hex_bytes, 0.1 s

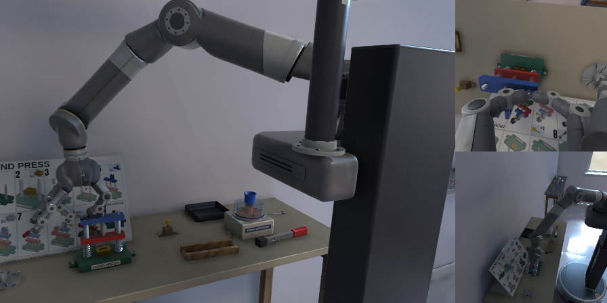R -388 409 958, 7 99 8, -85 10 -52, 6, tips 0 -18 158, 30 122 159, 0 11 159, -30 124 158. Base. Camera 558, 1 20 98, 100 -5 0

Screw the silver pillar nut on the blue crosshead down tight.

7F37FC8027F67FEA34FFF8008008008007F38098007F2805800800800800800800
